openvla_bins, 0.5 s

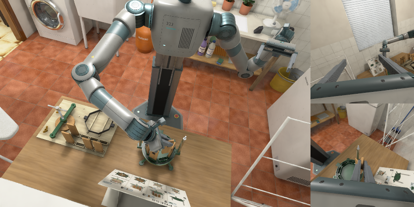R 69 192 936, 54 36 76, 26 79 -55, 11. L 544 -184 889, -55 68 -49, -83 -40 38, 128. Base. Camera 1148, 11 -59 -80

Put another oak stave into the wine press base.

122 158 169 128 128 128 0 128 128 128 128 128 128 255 128 128 128
